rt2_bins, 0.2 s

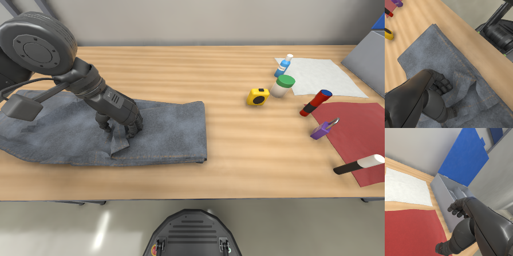R 399 -527 202, 24 -20 -95, 73 -61 31, 78, tips 15 0 124, 21 93 126, 4 93 125, -13 93 122, -27 92 108. L 428 209 38, 0 42 -91, 1 91 42, 40, tips 15 -19 124, 21 -74 126, 4 -74 125, -13 -75 122, -27 -77 109. Base. Head 0 38. Camera 230 -1 348, 56 0 -83, 0 -100 0

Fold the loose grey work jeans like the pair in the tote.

0 128 128 128 128 128 128 47 128 128 128 128 128 128 128 128 128 128 128 128 128 128 128 128 138 128 125 128 128 150 128 128 128 128 128 128 128 128 128 128 128 128 128 128 128 128 128 128 128 128
